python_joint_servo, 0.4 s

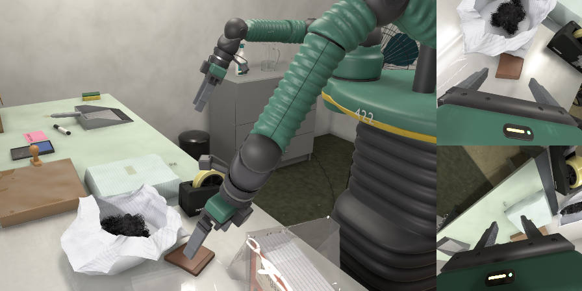R joints 110 94 94 122 75 -70 -150, 416 -509 223, 45 -13 -88, 28 96 0, 60. L joints -14 63 -3 86 66 25 73, 592 -17 80, 23 -41 -88, -87 -49 0, 107. Torso joints 797. Base. Camera 848 614 572, -38 -84 -38, -91 41 -1
right.servo_j([1.920, 1.634, 1.634, 2.133, 1.307, -1.229, -2.613])
right.gripper.move(0.060)
left.servo_j([-0.251, 1.093, -0.047, 1.509, 1.157, 0.436, 1.268])
left.gripper.move(0.107)
torso.move(0.797)
base.move(0.000, 0.000, 0.000)

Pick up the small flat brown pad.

right.servo_j([1.919, 1.634, 1.633, 2.132, 1.307, -1.228, -2.613])
left.servo_j([-0.305, 1.210, -0.057, 1.376, 1.150, 0.423, 1.339])
